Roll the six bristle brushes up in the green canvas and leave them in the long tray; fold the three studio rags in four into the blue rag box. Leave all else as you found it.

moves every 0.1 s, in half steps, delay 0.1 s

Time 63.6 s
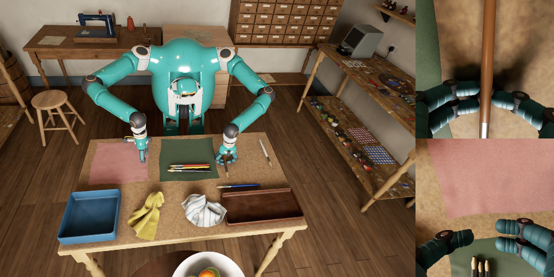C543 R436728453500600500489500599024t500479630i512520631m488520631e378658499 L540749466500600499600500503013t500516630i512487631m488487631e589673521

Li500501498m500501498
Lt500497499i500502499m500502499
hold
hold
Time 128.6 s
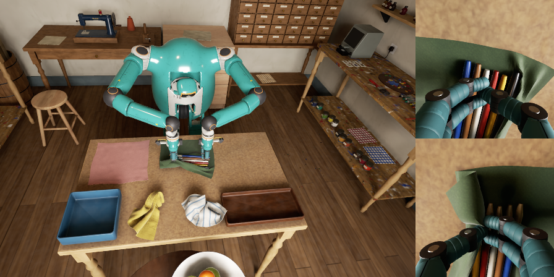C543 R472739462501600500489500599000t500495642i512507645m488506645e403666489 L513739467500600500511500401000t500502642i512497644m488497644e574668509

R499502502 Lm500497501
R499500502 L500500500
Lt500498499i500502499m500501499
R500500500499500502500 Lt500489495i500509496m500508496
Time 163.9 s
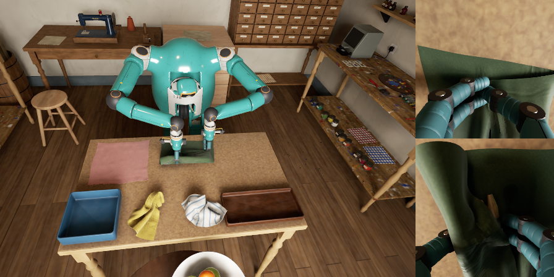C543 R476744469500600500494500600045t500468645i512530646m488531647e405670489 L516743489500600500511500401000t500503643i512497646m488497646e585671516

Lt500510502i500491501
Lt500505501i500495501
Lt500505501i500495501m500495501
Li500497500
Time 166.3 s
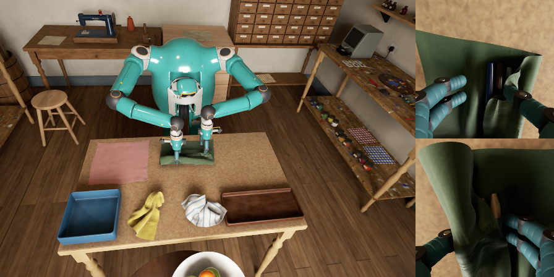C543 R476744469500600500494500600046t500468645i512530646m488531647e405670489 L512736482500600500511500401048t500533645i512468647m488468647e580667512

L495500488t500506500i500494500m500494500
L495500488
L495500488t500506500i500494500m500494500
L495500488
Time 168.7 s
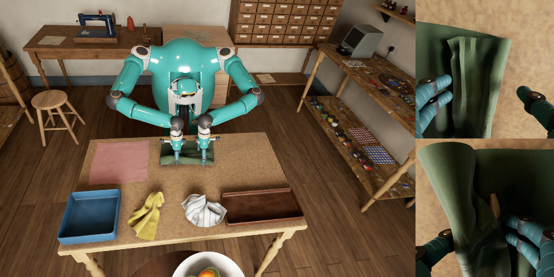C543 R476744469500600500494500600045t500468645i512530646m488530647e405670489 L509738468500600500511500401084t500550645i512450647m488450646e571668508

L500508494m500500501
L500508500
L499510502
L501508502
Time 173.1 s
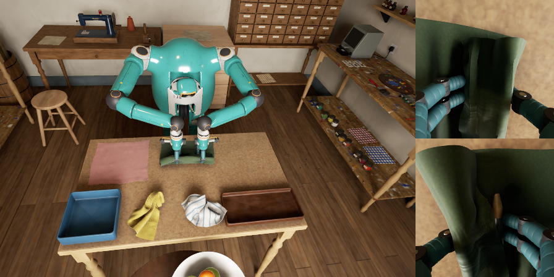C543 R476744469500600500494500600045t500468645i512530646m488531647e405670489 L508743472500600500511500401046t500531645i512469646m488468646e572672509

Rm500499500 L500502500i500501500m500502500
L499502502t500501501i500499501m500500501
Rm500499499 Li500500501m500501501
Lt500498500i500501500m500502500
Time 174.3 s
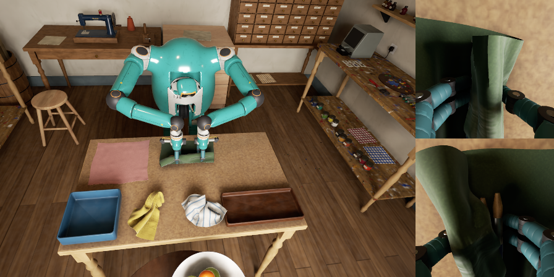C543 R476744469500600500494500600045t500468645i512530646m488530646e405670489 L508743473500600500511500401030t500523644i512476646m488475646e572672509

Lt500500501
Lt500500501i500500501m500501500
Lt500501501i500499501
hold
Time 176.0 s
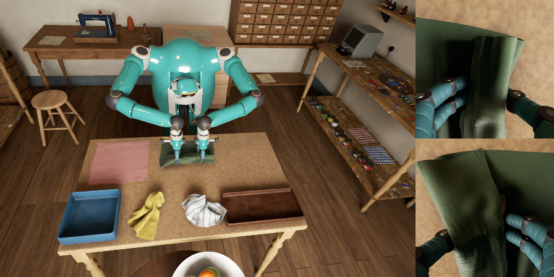C543 R476743469500600500491500600055t500463645i512535646m488535646e405670489 L508743472500600500511500401033t500525645i512475646m488475646e572672509

R500492500t500495500i500505500m500505500
R501486496
R500480492t500495500i500505500m500505500
R501478490
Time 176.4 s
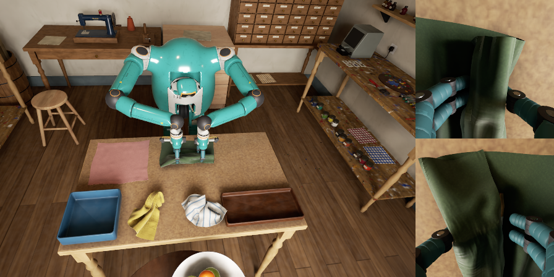C543 R476741469500600500489500599065t500458645i512540646m488540646e405668489 L508743472500600500511500401033t500525645i512475646m488475646e572672509

R501480488t500495500i500505500m500505500
R501486488
R502494486
R502498484
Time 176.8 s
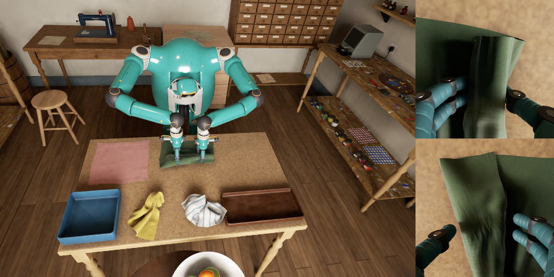C543 R476737467500600500489500599074t500454645i512545646m488545646e405666489 L508743472500600500511500401033t500525645i512475646m488475646e572672509

R503500482
R503500482
R502502486
R501504490
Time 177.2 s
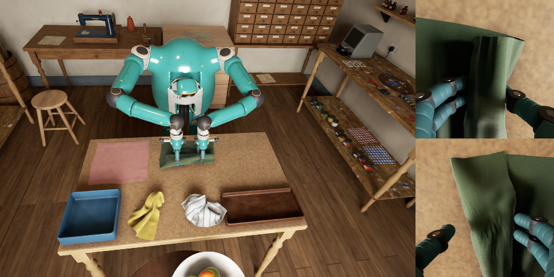C543 R476737463499600500489500599076t500453645i512545646m488545646e407666489 L508743472500600500511500401033t500525645i512475646m488475646e572672509

R501506496
R499510504
R498514508
R498516508
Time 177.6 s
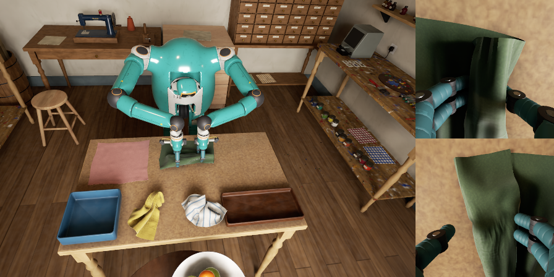C543 R476738462499600500489500599076t500453645i512545646m488545646e407667489 L508743472500600500511500401033t500525645i512475646m488475646e572672509

R499516510
R499514512
R499512512
R499510510
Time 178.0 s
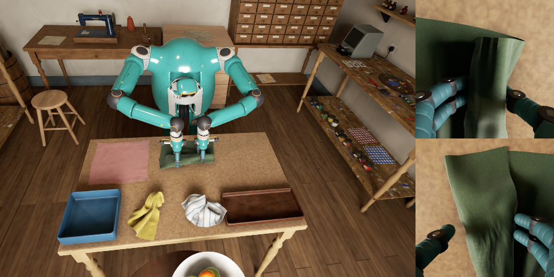C543 R476742464499600500489500599076t500453645i512545646m488545646e407669489 L508743472500600500511500401033t500525645i512475646m488475646e572672509

R500510508
R499508504
R499506504
R499506502
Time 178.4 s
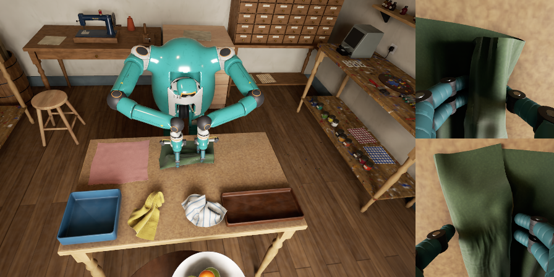C543 R476744466500600500489500599076t500453645i512545646m488545646e406670489 L508743472500600500511500401033t500525645i512475646m488475646e572672509

hold
hold
hold
hold
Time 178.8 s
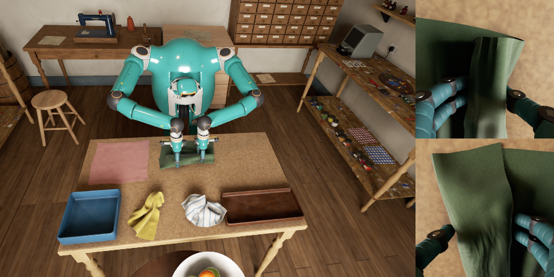C543 R476744466499600500489500599076t500453645i512545646m488546646e406671489 L508743472500600500511500401033t500525645i512475646m488475646e572672509

hold
hold
hold
hold
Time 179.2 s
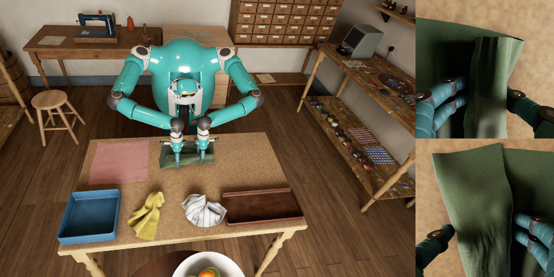C543 R476744466499600500489500599076t500453645i512545646m488546646e406671489 L508743472500600500511500401033t500525645i512475646m488475646e572672509

hold
hold
Rt500502500i500498500m500498500
R499500502t500504500i500497500m500497500
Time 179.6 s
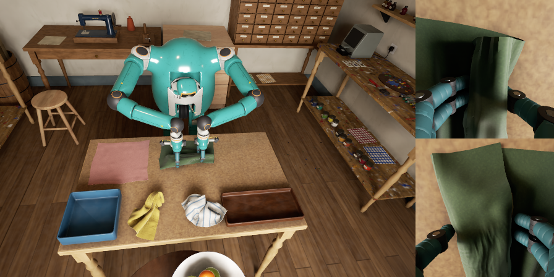C543 R476744466499600500489500599076t500453645i512545646m488545646e406671489 L508743472500600500511500401033t500525645i512475646m488475646e572672509

Rt500501500i500499500m500499500
R499500502t500502500i500498500m500498500
R499500502t500505500i500495500m500496500
Rt500501500i500499500m500499500
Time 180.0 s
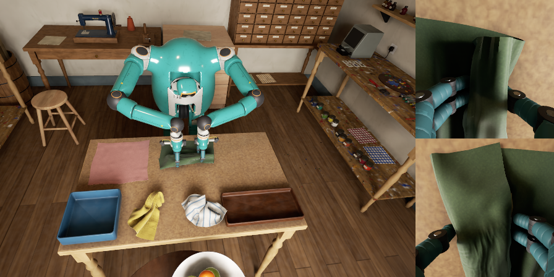C543 R476744467500600500489500599072t500455645i512544646m488544646e406671489 L508743472500600500511500401033t500525645i512475646m488475646e572672509

Rt500504500i500496500m500496500
Rt500501500i500499500m500499500
R499500502t500504500i500497500m500497500
Ri500497500m500497500
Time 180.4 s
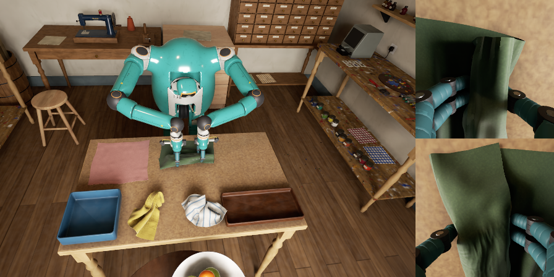C543 R476744467499600500489500599065t500458645i512541646m488541646e406671489 L508743472500600500511500401033t500525645i512475646m488475646e572672509

R499500502t500503500
R499500502t500501500i500499500m500499500
Rt500503500i500498500m500498500
Rt500506499i500496500m500496500
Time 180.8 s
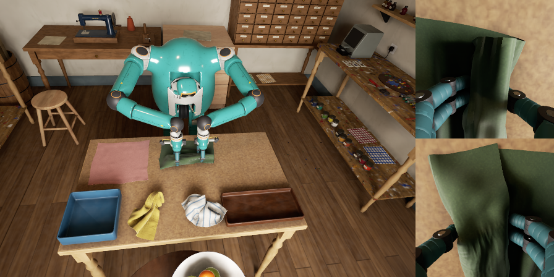C543 R476744467500600500489500599061t500461645i512538646m488538646e406671489 L508743472500600500511500401033t500525645i512475646m488475646e572672509

Rt500509499i500493500m500493500
Rt500509499i500492500m500493500
Rt500507499i500493499m500493499
R499500502t500504500
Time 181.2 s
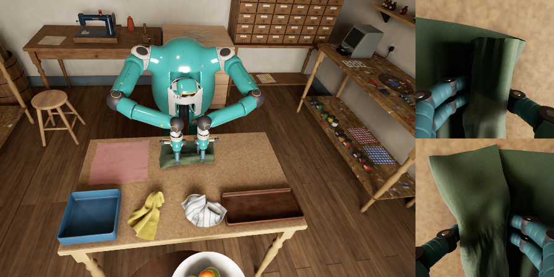C543 R476744467499600500489500599049t500468645i512534646m488533646e406671489 L508743472500600500511500401033t500525645i512475646m488475646e572672509

Rt500504500i500496500m500496500
R499500502t500502500
Rt500501500
Ri500499500
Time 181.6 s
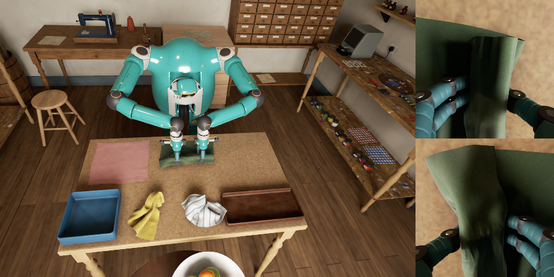C543 R476744468500600500489500599040t500472645i512529646m488529646e406671489 L508743472500600500511500401033t500525645i512475646m488475646e572672509

R499500502t500499501
Rt500498501
R499500502
Rt500501500m500499500
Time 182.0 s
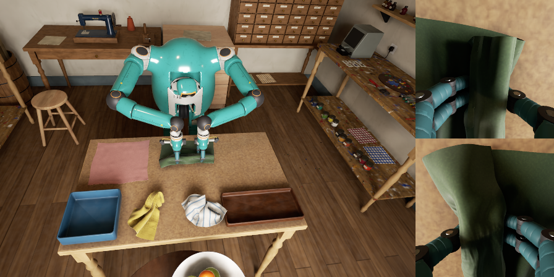C543 R476744468500600500489500599040t500471645i512528646m488528646e405671490 L508744472500600500511500401033t500525645i512475646m488475646e572672509

Rt500502500i500499500
R501500502t500506499i500497500m500496500
Rt500509498i500494499m500494499
Rt500509498i500493499m500493499
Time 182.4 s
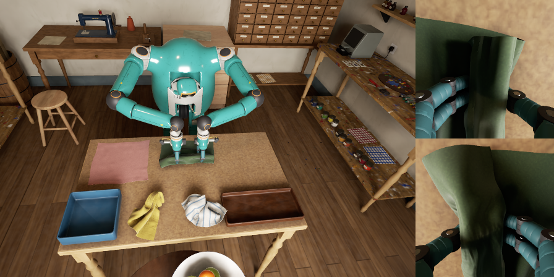C543 R476744468500600500489500599037t500473645i512527646m488526646e405671490 L508743472500600500511500401033t500525645i512475646m488475646e572672509

Rt500504499i500496499m500496499
Rt500503500i500497500m500497500
Rt500501500
Rt500500501i500500501m500499500
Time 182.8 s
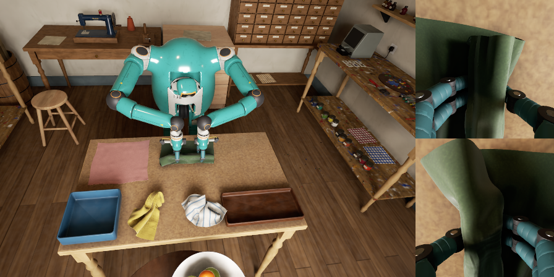C543 R476744468500600500489500599028t500478644i512523646m488523646e405671490 L508743472500600500511500401033t500525645i512475647m488475646e572672509

hold
Rm500499500
hold
hold
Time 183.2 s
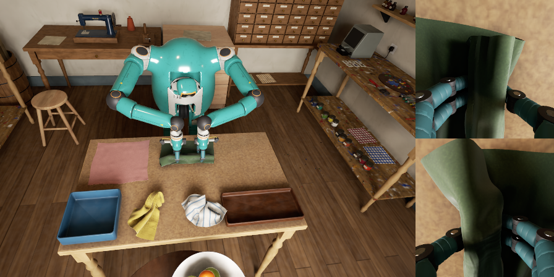C543 R476744468500600500489500599029t500478645i512523646m488523646e405671490 L508743472500600500511500401033t500525645i512475647m488475646e572672509

hold
hold
hold
Rt500499500
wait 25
R499500498494500498500 L501498498494500498500m500500501
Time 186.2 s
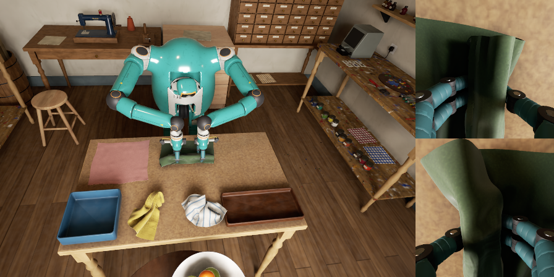C543 R476744468500600500489500599030t500476645i512523646m488523646e405671490 L508743472500600500511500401033t500525645i512475647m488475646e572672509

R499498498486500498500m500500501 L501498498488500499500t500501500
R501496498482500497500t500499500i500501500m500501500 L501496498484498498500i500499500m500499500
R501496496480500496500 L501494496482498497500i500499500m500501500
R501496496480500498500 L502494494478500498500i500500501
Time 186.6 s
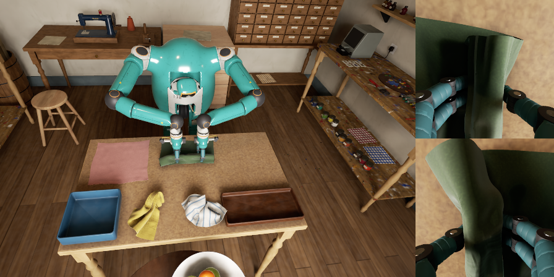C543 R476743468501600492489508599030t500476645i512523646m488523647e404670490 L508743472501600492511492401034t500525645i512475647m488474647e573671510

R499496496478500498500i500499500m500499500 L502496494476500497500i500501500m500501500
R501494496476500497500t500504499i500497499m500497499 L501496496476500497500t500496499i500503499m500503499
R501496496476500497500t500506499i500495499m500495499 L499494496476500497500t500494499i500505499m500505499
R500496494476500497500 L502496494476500495500
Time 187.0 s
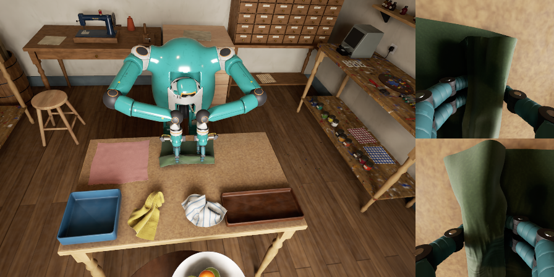C543 R476742466503596473489527596029t500477645i512523646m488523646e401669490 L508741470503596473511473404032t500524645i512476646m488475646e576671511

R499496496476500497500t500505499i500496500m500496500 L502496494478500496500t500495499i500504499m500504499
R499496496478500496500t500505498i500496499m500495499 L501496496478500498500t500495499i500505499m500505499
R501496496478500496500t500503499m500496499 L501496496478500498500t500497500i500503500m500503500
R501498496478500498500t500502500i500498500m500497500 L501496496478500496500t500499500i500501500
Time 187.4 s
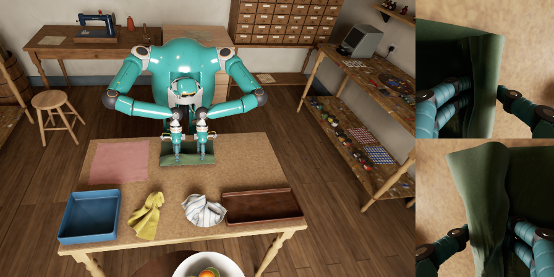C543 R476741465505591459490542590024t500480645i512521646m488521646e400670491 L508740469504591459510459410022t500519644i512480646m488479646e577671511

R501498496478500498500t500501500i500499500m500498500 L500496494478500496500t500501501
R501498496478500498500t500501500 L499498496478500498500
R499498496478500498500 L501500496478498498500i500500501e498508501
R499498496478500498500t500501500m500499500 L501498496478498496500t500506501i500496501m500496501
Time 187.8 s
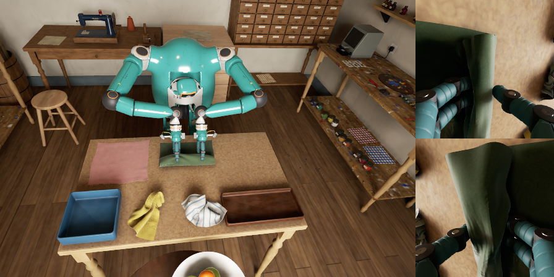C543 R476740464506583444491556582025t500479645i512520646m488521647e400672491 L508739467506583444509444418020t500518645i512481646m488481646e577674512

R500498494478500498500i500500501 L502496494478500496500
R501498496478500496500 L501500496478500496500
R501498496478500498500 L501500496478500498500
R501500496478500498500i500499500 L499498498478500498500m500498500e488496490
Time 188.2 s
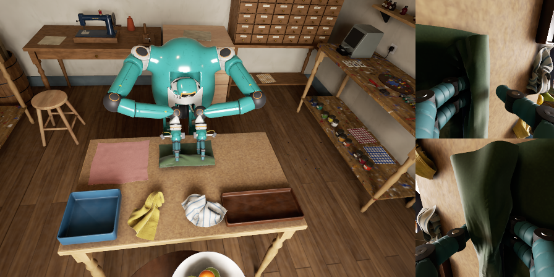C543 R476739463508572431492569572025t500479645i512521647m488521647e401675492 L509738466508572431508431428028t500524645i512478647m488478647e576676512

R499500496478500498500e508512500 L494500498478500498500e457436461
R500500494476500497500 L495502496476500497500i500499500e415386440
R500498492474500497500 L500500494476500495500e387382445
R499500496474500497500 L504500495476498495500e381412459
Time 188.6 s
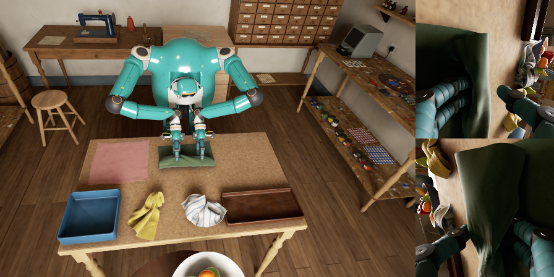C543 R477738461509559420493581559025t500479645i512520647m488521647e402678492 L508738465508559420507419442030t500524646i512478646m488477646e567665506

R499500496476500497500t500501500 L506502495476498497500e393450475
R502500494478500496500 L504500495478498498500e414478488
R502500494478500496500 L501500496480498496500e433494495
R499500496482502497500 L501502498484498498500e449504498
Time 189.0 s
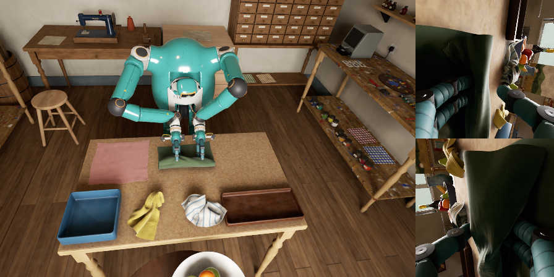C543 R477738460510543410495590543025t500478646i512520647m488521647e404682493 L509737464509543410505410458030t500524646i512477646m488477646e544652500

R499500498488502499500 L501502498488498499500e465504498
R500502500494500500500 L501502498494500498500
L500500500
R501500498
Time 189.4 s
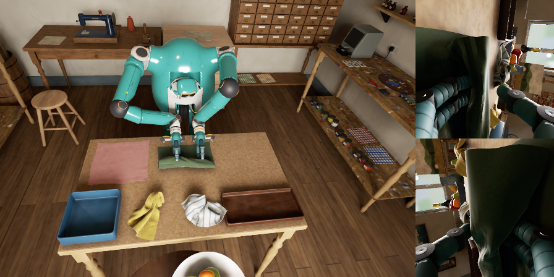C543 R477738460510534407496594534025t500478646i512520647m488521647e406685494 L509737463510534407504406466030t500524646i512477646m488477646e536652500

hold
hold
hold
Lm500499501
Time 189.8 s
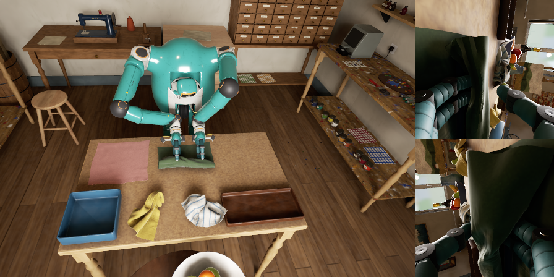C543 R477738460510534407496594534025t500478646i512520647m488521647e406685494 L509737463510534407504406466030t500524646i512477646m488477647e536652500

R499500498
hold
Rm500498500
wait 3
R501500498 Lm500498500
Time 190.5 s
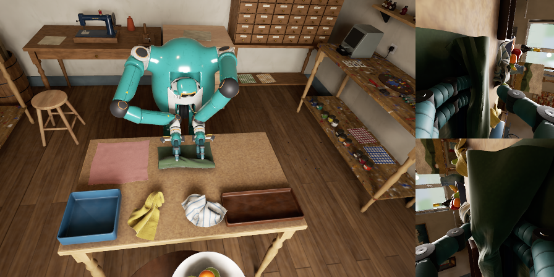C543 R477738459510534407496594534025t500478646i512520647m488521647e406685494 L509737463510534407504406466030t500524646i512477646m488477647e536652500

R501498498m500499500 L501498498t500503500i500497500m500495500
R501496498t500499500i500502500m500501500 L501496498t500504500i500496500m500494500
R501492498t500494500i500507500m500506500 L501494498t500505500i500495500m500492500
R501492498t500497500i500504500m500502500 L501492498m500492500
R501494498t500491500i500509500m500509500 L501494498t500504500i500495500m500490500
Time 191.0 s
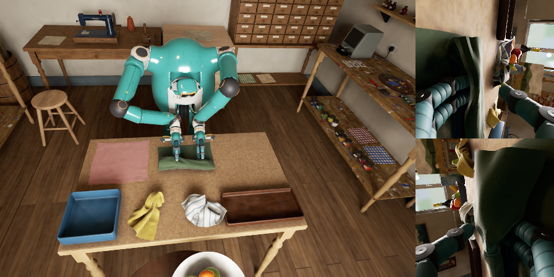C543 R477737459510534407496594534028t500477646i512522647m488522647e406684493 L509736463510534407504406466037t500528646i512474647m488474647e536652500

R500496500t500497500i500503500m500502500 L500496500t500504500
R501496504504500501500t500493500i500507500m500508500 L499498504504500501500t500504500i500496500m500491500
R499498510508500500500t500498499i500503499m500503499 L497498510508500500500t500504500i500496500m500491500
R498498514512500501500t500494499i500507499m500506499 L498498514512500501500t500503500m500491500
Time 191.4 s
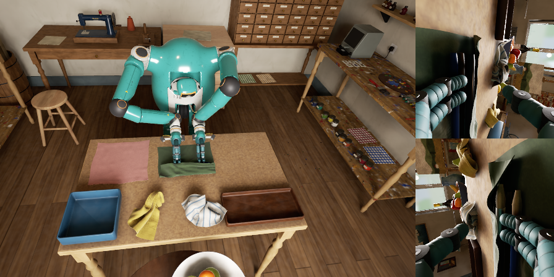C543 R477735459510535407496594535041t500470646i512528647m488528647e405683493 L509735463510535407504406465047t500532646i512469647m488468646e537650500

R497498518516500502500t500497500i500504500m500503500 L498498516516500502500t500504500i500496500m500491500e520484502
R498496516518500503500t500495500i500506500m500505500 L498498516518500503500e527482501
R499496512518500501500t500496500m500504500 L497496512518500503500t500504500i500495500m500500501e532482503
R500496506520500502500t500495500i500504500m500505500 L499496504520500502500t500503500m500503500e532478505
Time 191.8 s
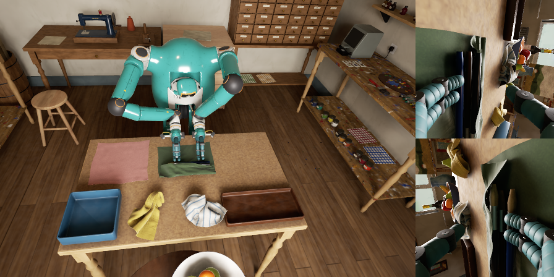C543 R476735463510547412495588547052t500465645i512534646m488534647e403681493 L508735467510547412506412453058t500536646i512465647m488458646e542646500

R502496501520500504500i500503500m500504500 L501496498520502502500t500504500i500495500m500502500
R501498496520500504500t500496500i500504500m500504500 L501496496520502504500i500497500
R500496494522500502500t500496500i500504500m500504500 L500496494522500504500t500504500i500496500m500498500
R500494492524500503500t500496500i500504500m500504500 L500494492522500502500
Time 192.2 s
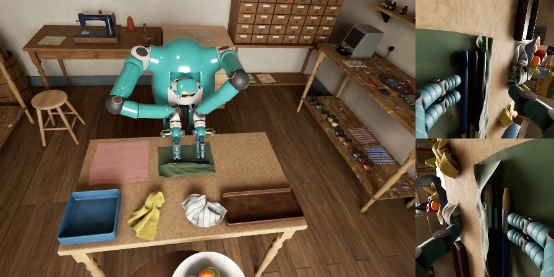C543 R476735463509558419493581558060t500461645i512538646m488538647e402678492 L509734467509558419506419442062t500540646i512461647m488460646e547641501

R501494490524500503500t500497500i500504500m500504500 L501494490524500503500t500504500i500496500m500496500e516462511
R501496490524500503500t500497500i500504500m500504500 L501494490524500503500e513460512
R503494490524500503500t500496500i500504500m500504500 L501494488524500503500t500504500i500496500m500496500e513464512
R501496490524500503500t500496500i500504500m500504500 L501494488524500503500t500504500m500497500e514468510
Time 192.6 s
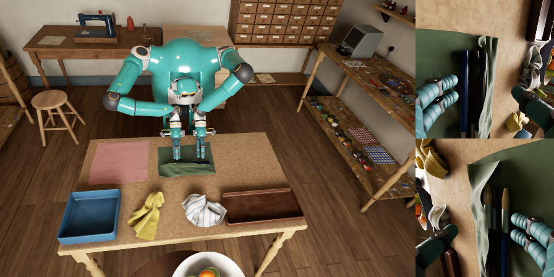C543 R476734461507573433492568573069t500456645i512543646m488543647e400671491 L509733465508573432508432427070t500544646i512457647m488457646e551632504

R501496488524500503500t500496500i500504500m500504500 L501496490526500505500t500504500i500496500m500496500e510472509
R501494488524500503500t500496500i500504500m500504500 L501496490524502505500t500503500e506472508
R503496488524500503500 L501496488524502503500t500503500i500497500m500497500
R503498488524500503500 L501498488524500503500
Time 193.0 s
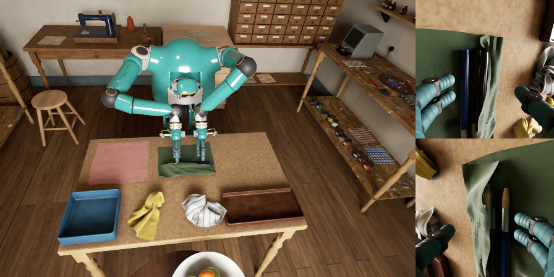C543 R476733459506583445491555583077t500452645i512546646m488546647e400667490 L509733463506583445509445417077t500548646i512454647m488454646e553627505

R501498488524500503500i500502500m500502500 L501498488524500503500i500498500m500498500
R501500488526500503500t500499500i500501500m500501500 L501500488526500503500
R502500486528498504500t500499500i500501500m500501500 L502500486528500504500t500501500
R504500485528498504500 L501500484528500504500
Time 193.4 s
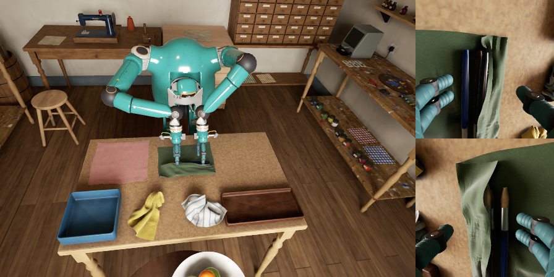C543 R477734457504592462490538592081t500451645i512548647m488548647e401665489 L509733461505592461510461408081t500549646i512452647m488452646e552624506

R502502486526500503500t500499500i500501500m500501500 L502502486528500504500t500501500i500499500m500499500
R502502486526502503500 L504504487526500503500
R502500486524500503500t500499500i500501500m500501500 L504502487526502503500t500501500i500499500m500499500
R501502488522500502500i500501500m500501500 L501504488524502503500i500499500m500499500
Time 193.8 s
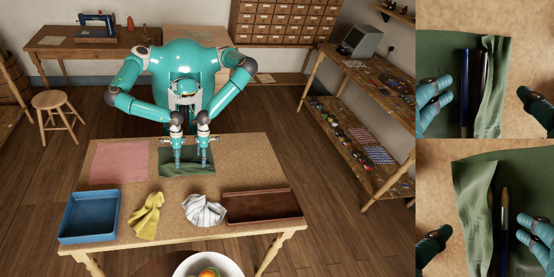C543 R477734454502599484489516598082t500450645i512549647m488549647e407664488 L510733458502599483512483402083t500550646i512451647m488451646e555631504

R503502488520500502500t500499500 L501504490520500504500t500501500i500499500m500499500
R503500490516500502500i500501500m500501500 L500502494516500502500i500499500m500499500
R500500494512500503500 L502500494512500501500
R499502496506500502500
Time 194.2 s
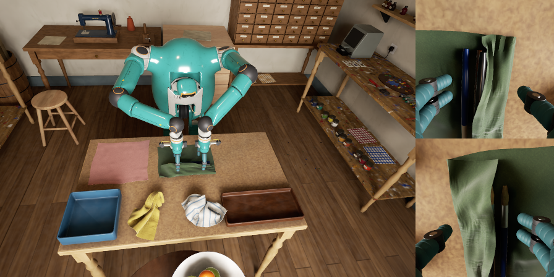C543 R478734453500600497489503599084t500449645i512550647m488550647e411665488 L510734457500600497511497401084t500551646i512450647m488450647e555636503

L500502500502500501500
R500500500 L500500500
hold
hold
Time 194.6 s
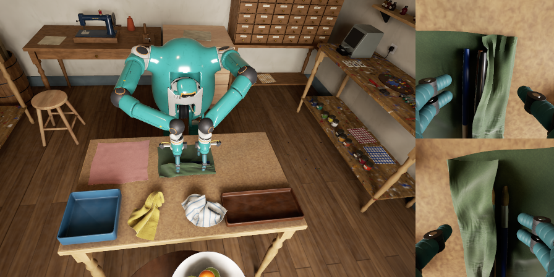C543 R477735452500600500489500599084t500449645i512550647m488550647e412665487 L510734456500600500511500401084t500551646i512450647m488450647e555638503

hold
R500508500 L500508500
R500516500 L500516500
R500520500 L500520500
R500518500 L500518500
